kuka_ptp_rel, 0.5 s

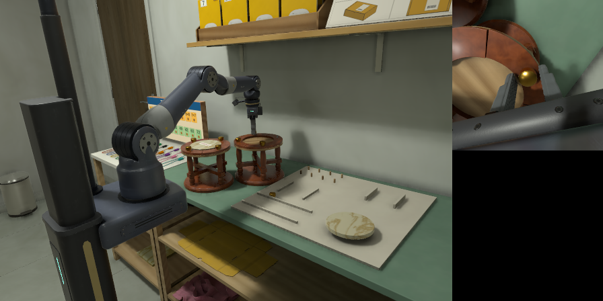R joints -9 71 24 0 85 -120, 719 107 197, 0 0 -100, 77 64 0, 35. Torso joints 574. Base. Camera -380 -884 583, 64 70 -31, 72 -69 -7

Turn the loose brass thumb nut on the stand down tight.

PTP_REL {A1 0.00, A2 0.27, A3 -0.56, A4 -0.10, A5 0.40, A6 -43.16}
GRIP(0.3)
